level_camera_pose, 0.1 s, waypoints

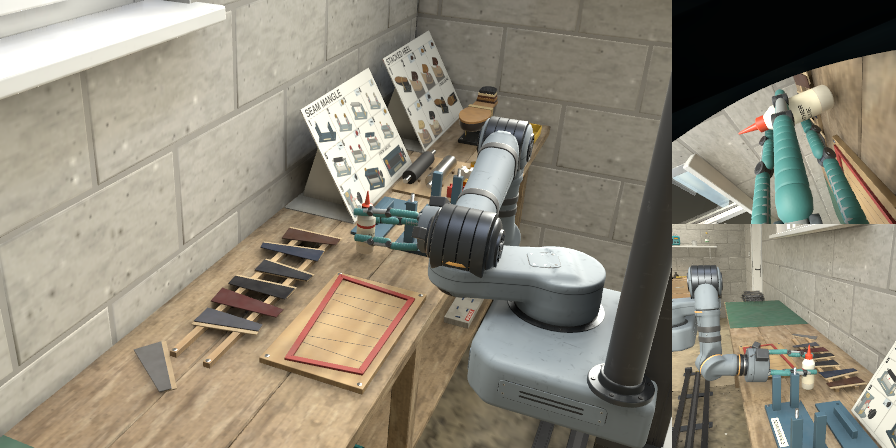R 85 768 1535, -91 12 40, 26 92 30, 52. Base. Camera 855, 1 45 89, 100 -3 0
R521692634409512540526592530052 B500500500

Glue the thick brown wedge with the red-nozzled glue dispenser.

R520685634410512542523595522048 B500499500
